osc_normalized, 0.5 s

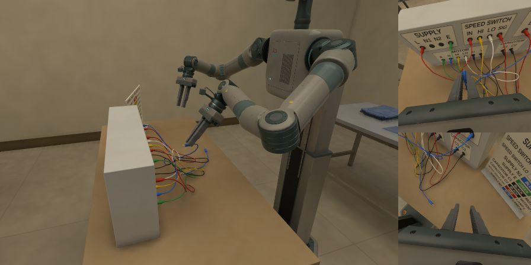R 493 -420 244, 30 18 -94, 50 -87 -1, 34. L 582 77 233, 61 0 -79, -1 -100 -1, 11. Base. Camera 826 901 646, -30 -87 -40, -95 32 1

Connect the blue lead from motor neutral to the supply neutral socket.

[0.000, 0.000, 0.000, 0.000, 0.000, 0.000, 0.47, 0.091, 0.206, -0.027, -0.011, -0.005, 0.000, 1.00, 0.000, 0.000, 0.000]
